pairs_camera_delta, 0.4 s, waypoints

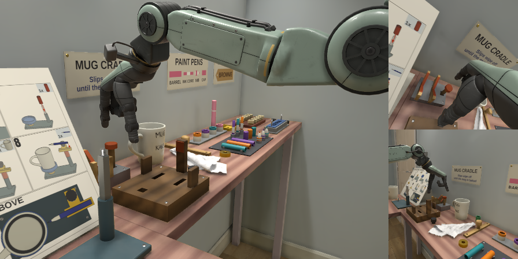R -174 -4 666, -7 96 28, -68 -25 69, 77, tips 20 -9 148, 19 121 150, 8 52 90, -13 48 80. Base. Camera 299, 3 -97 -23

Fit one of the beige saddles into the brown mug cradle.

position x=-8 y=+10 z=+0 rotation rx=+0.7 ry=-12.9 rz=-2.9 grip=-1 thumb thumb_x=+0 thumb_y=+0 thumb_z=+0 index index_x=+0 index_y=+0 index_z=+0 middle middle_x=+1 middle_y=+1 middle_z=+0 ring ring_x=+0 ring_y=+0 ring_z=+0 | base forward=+0 left=+0 turn_left=+0.0
